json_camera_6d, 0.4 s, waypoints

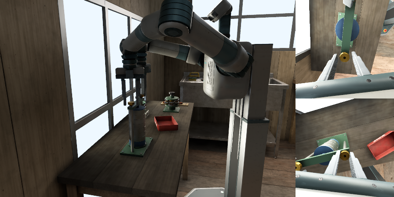R -37 -21 1197, 1 97 23, 60 -19 78, 31. L -79 20 1037, 2 97 23, 100 -2 1, 48. Base. Camera 1323, -1 -97 -23
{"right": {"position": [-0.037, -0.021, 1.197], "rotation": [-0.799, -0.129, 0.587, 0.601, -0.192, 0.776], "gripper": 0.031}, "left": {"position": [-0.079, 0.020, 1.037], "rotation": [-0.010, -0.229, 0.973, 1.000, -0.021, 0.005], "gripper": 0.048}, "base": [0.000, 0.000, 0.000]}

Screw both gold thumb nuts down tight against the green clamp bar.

{"right": {"position": [-0.037, -0.020, 1.197], "rotation": [-0.663, -0.165, 0.730, 0.748, -0.164, 0.643], "gripper": 0.021}, "left": {"position": [-0.078, 0.021, 1.037], "rotation": [0.181, -0.228, 0.957, 0.983, 0.023, -0.180], "gripper": 0.008}, "base": [0.000, 0.001, 0.001]}
